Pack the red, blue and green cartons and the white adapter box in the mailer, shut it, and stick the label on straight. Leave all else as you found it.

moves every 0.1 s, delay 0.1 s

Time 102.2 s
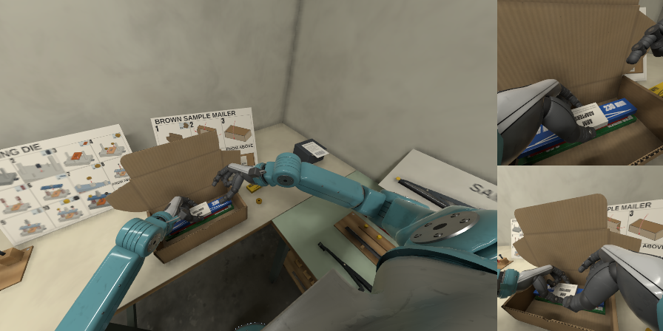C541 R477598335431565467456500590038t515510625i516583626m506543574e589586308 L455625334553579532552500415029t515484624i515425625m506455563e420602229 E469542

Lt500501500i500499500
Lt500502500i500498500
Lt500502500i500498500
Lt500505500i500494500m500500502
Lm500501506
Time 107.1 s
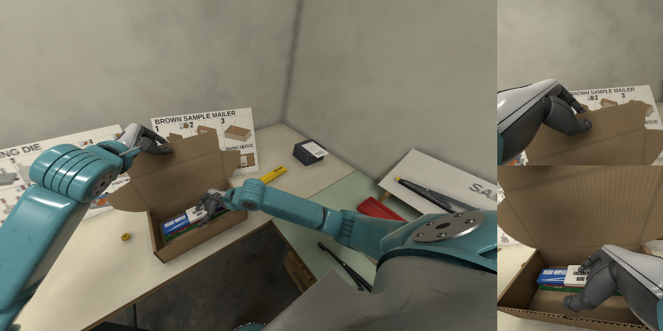C541 R459621328435566463465517592038t515510625i516582625m506543574e569600304 L443564346536571561556535425001t515467625i517446626m506456574e406580247 E469542

L502501496502500501500t500494500i500504499
Ri496506500 L503501495502500502500t500494500i500502500
L503501494502500502500t500492497i501509497
L503501495502501501500t502479491i504525489m500500497
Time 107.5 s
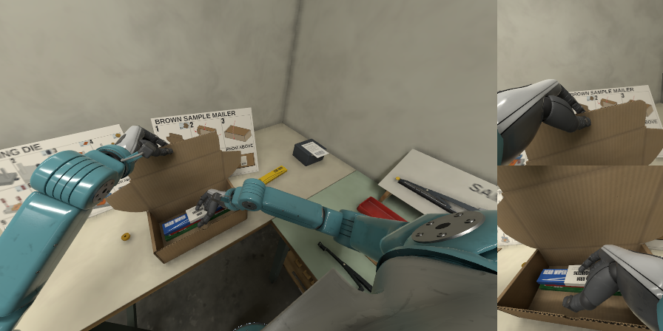C541 R459621328435566463464517592038t515510625i515583625m506543574e569600304 L444564344535570563555539426000t516463625i517448626m506456574e406582245 E469542

Ri496506500 L503502495502501502500t504466482i507536479
L506504492505500505500t505462479i508535477m500500497
L508507487509500508500t505460478i508536476m500500497
L510512484513500511500m500500497e500519478
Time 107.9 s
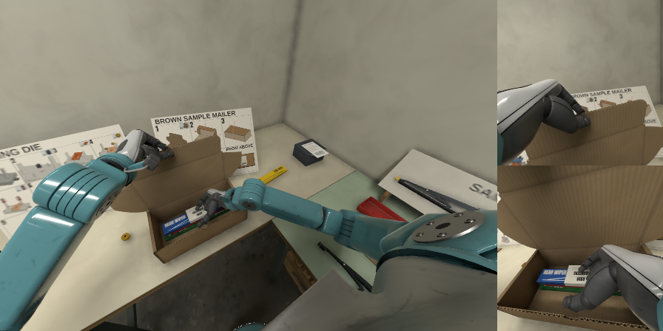C541 R459621328435566463464517592038t515510625i515583626m506543574e569600304 L447565340531567568552548429000t516462624i517451625m506456570e406585242 E469542

L510519484515500514500t504462479m500500497
L509527485517500515500m500500497
L508535488517499515500
R500509501i496505499 L505541493517497516500t504463480i509538475m500500497e519533463
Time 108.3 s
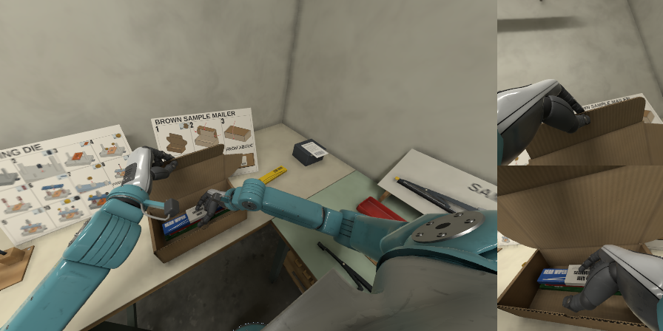C541 R459621328435566463464517592039t515510625i515584626m506543574e568600304 L451570333519552583540574445000t516461624i517450625m506456567e409596230 E469542

L502541497517496516500
L500538501516496517500i508537475m500500497
L498536505513495516500e527518481
L496535509508495513500
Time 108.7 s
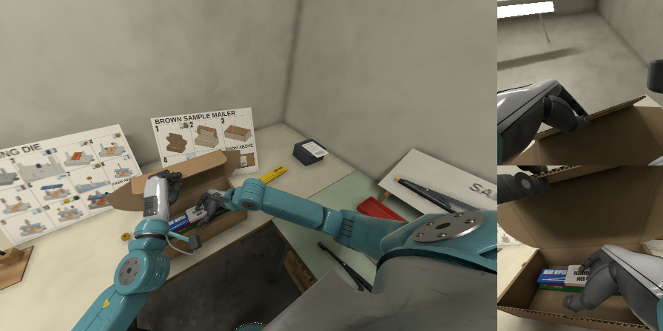C541 R459621328435566463464517592038t515510625i515583625m506543574e568600304 L451582333503532595523592469000t513463624i517451625m506456564e420607218 E469542

L495531510504496510500
L496524508500497506500t509460478m500499499
hold
hold
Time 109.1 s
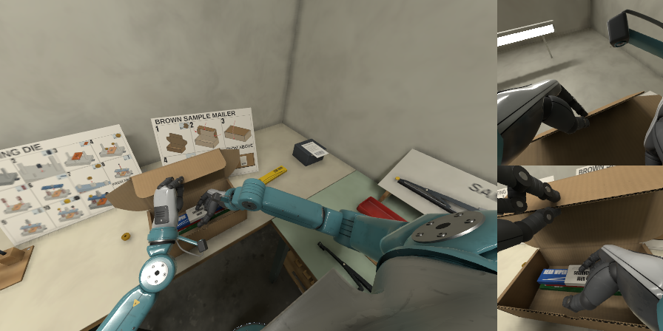C541 R459621328435566463464517592038t515510625i515583625m506543574e569600304 L450587335497524597515596477000t512463624i517449626m506455563e422607219 E469542

hold
L499504500492501496500t505478492i503521490
L501495496490503492500t500501500i500501500
L501488495488504490500i500499500
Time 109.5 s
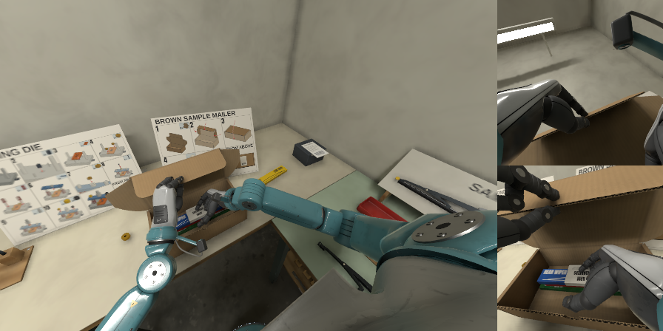C541 R459621328435566463464517592038t515510625i515583625m506543574e569600304 L451585333500528596519594472000t512464625i518449626m506455562e422608217 E469542

L500483498487504488500t500501500i500498500
L498479501485504487500t500502500i500498500
L498477503484503486500t500503500i500498500
Ri495506500 L498476503484502487500t501507499i498490499m500501504
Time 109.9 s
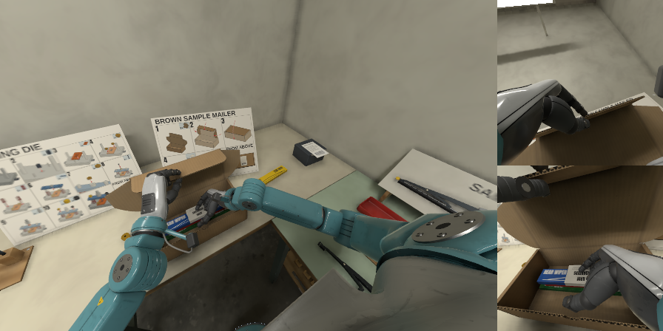C541 R459621328435566463464517592038t515510625i515583625m506543574e569600304 L451577332512545588534582453001t512467625i517445626m506455562e416603222 E469542

L500476501485502488500t502511499i497483498m500502507e482479527
Ri496507500 L506478491490502492500t503514500i498480499m500503506e488485518
L507481480t502517500i499482500m500500506
L489487476499500497500t501516500i500486501m500499505
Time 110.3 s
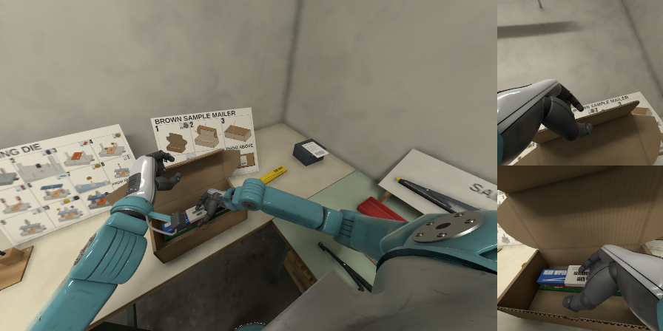C541 R459621328435566463464517592038t515510625i515582626m506543574e569600304 L453568328520555581541570442024t515481624i515425625m506458569e411597229 E469542

L466494477499501495500t500509500
L447503482497502489500t500504500m500500503e461485457
L439510487496503484500e460479451
Ri496508499 L437514491494503481500e463474451
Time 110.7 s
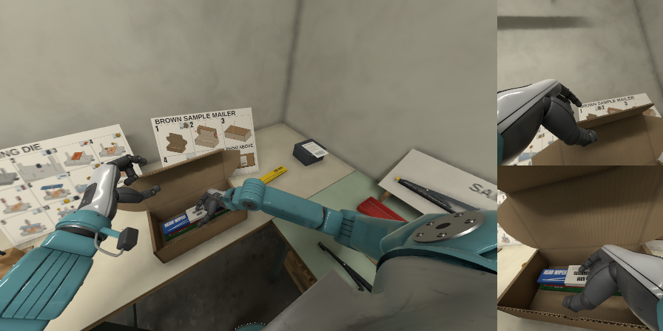C541 R459621328435566463464517592038t515510625i515583626m506543574e569600304 L435568320530555578549561438038t515490624i515417626m506457574e397592213 E469542

L437518492493503481500e468470455
L439522493491503482500e471465461
L442528494490503482500e474461470
L450535496488504483500e478461481
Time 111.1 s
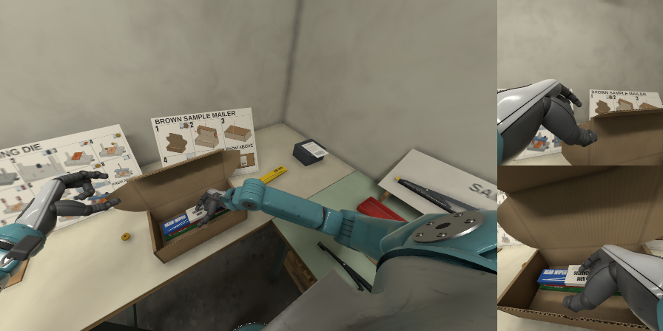C541 R459621328435566463464517592038t515510625i515583626m506543574e569600304 L410577316548553569559538429038t515490624i515417626m506457574e384578197 E469542

L458543497486504483500e482463493
Ri497508499 L472548503486503484500e487473507
L484551509485502486500e493487520
L500543512488502489500e501505522
